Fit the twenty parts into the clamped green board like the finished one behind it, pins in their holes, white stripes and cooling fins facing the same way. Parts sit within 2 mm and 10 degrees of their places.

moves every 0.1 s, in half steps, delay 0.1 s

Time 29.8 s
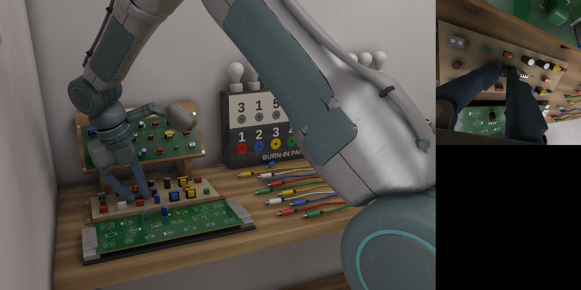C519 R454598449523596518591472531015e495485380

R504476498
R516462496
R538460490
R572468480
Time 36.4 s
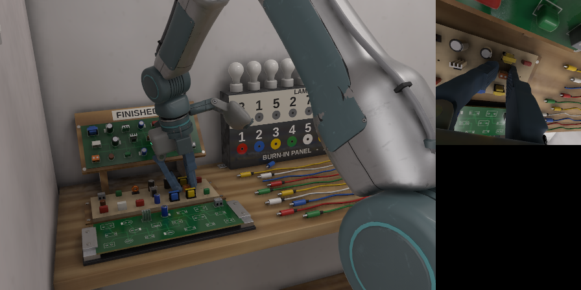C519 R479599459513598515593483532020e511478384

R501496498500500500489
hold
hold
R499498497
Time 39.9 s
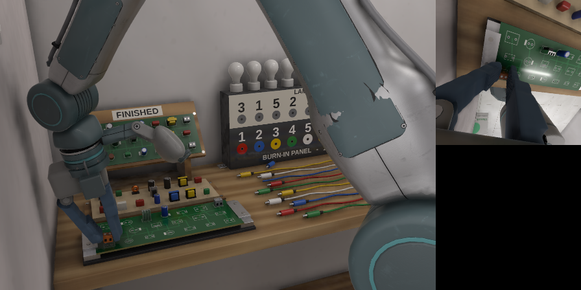C519 R449595402513598515594483529015e501469355

R503506499
hold
hold
R502498501
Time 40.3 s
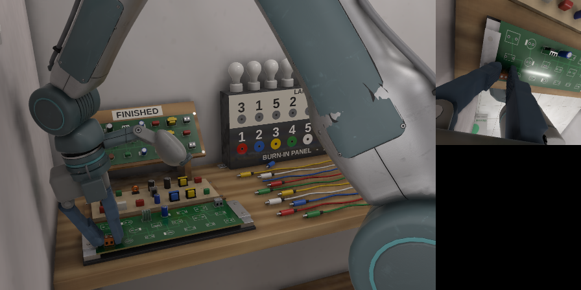C519 R450597402513598515594483530015e501469356

hold
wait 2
R501500498500500500510
R501500498500500500504
R503500499
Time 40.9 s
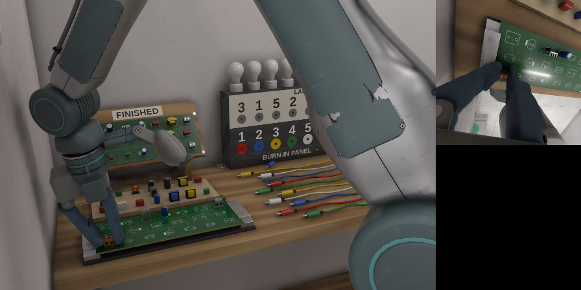C519 R450597403513598515594483530015e500469356

hold
hold
hold
hold
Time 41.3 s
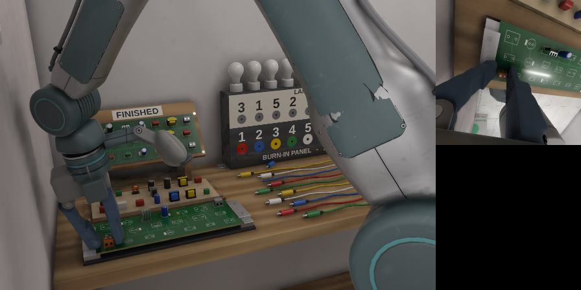C519 R450597403513598515594483530024e500469356

hold
hold
R503494499
R503488499
R503482499500502500500
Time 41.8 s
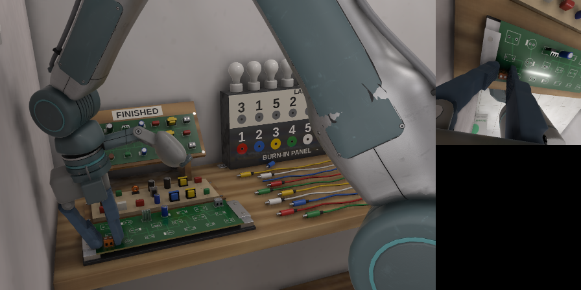C519 R450597403513598515594483530019e500469356

R503480502500504500500
R502484513498518499500
R501488526498534499496
R498494543497560498500
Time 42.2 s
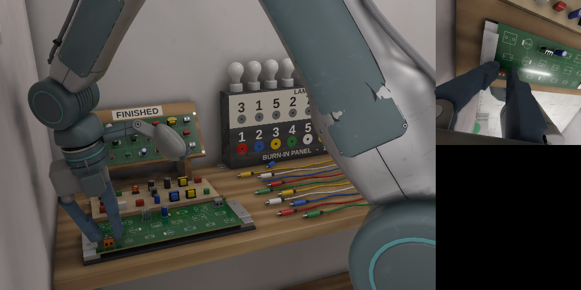C519 R450594403514598515595482525019e501469356

R497496556494580499500
R494498566492594498500
R494498570494600499500
R494498570493602500500
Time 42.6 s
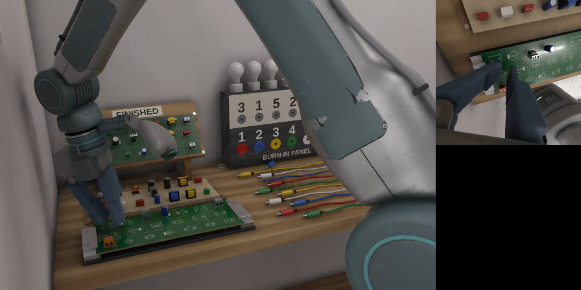C519 R449593414520598502595481477015e497475365

R495498569492600502500
R492500565494594503500
R492502558495584504500
R494504543496562502500
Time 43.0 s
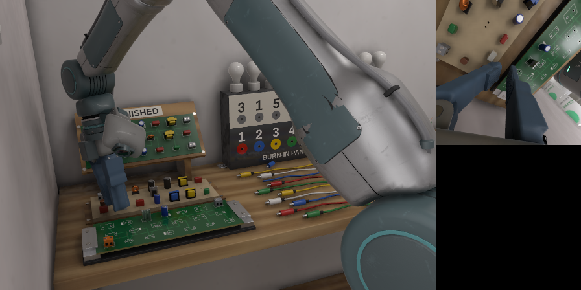C519 R447593428515598484559478422015e496483379

R497504526498538503500
R498504511499518502500
hold
hold
